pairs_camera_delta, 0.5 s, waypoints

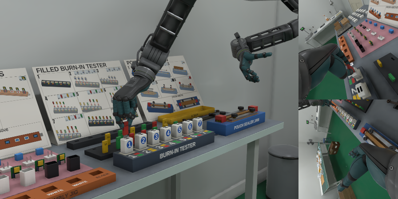R 452 -139 1481, 58 13 -81, -59 75 -30, 96, tips 15 -12 123, 21 106 124, 4 106 125, -13 107 122. L -69 69 1076, -2 98 17, 68 -12 72, 4, tips 16 -34 123, 16 -61 125, 6 -45 62, -10 -43 56. Base. Camera 391, 0 -98 -18

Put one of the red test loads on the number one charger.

R: position x=+0 y=+0 z=+0 thumb thumb_x=+0 thumb_y=+0 thumb_z=+0 index index_x=+0 index_y=+0 index_z=+0 middle middle_x=+0 middle_y=+0 middle_z=+0 ring ring_x=+0 ring_y=+0 ring_z=+0 | L: position x=+1 y=+8 z=+3 rotation rx=+0.5 ry=+0.0 rz=+0.0 grip=-4 thumb thumb_x=+3 thumb_y=-20 thumb_z=-8 index index_x=+4 index_y=+21 index_z=-9 middle middle_x=+0 middle_y=+0 middle_z=+0 ring ring_x=+0 ring_y=+0 ring_z=+0 | base forward=+0 left=+0 turn_left=+0.0
